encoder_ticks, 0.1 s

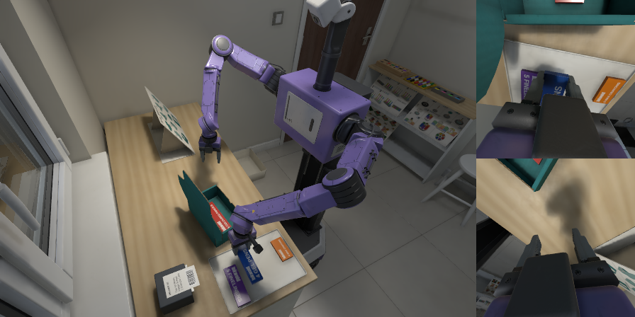R joints 129 37 28 116 -57 -55 15, 442 -218 903, 0 0 -100, 81 -59 0, 64. L joints 101 30 43 86 -59 -58 -33, 533 204 812, 1 0 -100, -99 10 -1, 44. Torso joints 783. Base. Camera 812 597 1746, -39 -61 -69, -85 52 2
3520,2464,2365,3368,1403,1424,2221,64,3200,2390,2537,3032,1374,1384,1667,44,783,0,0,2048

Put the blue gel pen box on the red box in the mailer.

3520,2465,2365,3367,1403,1423,2219,64,3251,2335,2553,3056,1426,1336,1768,36,783,0,0,2048
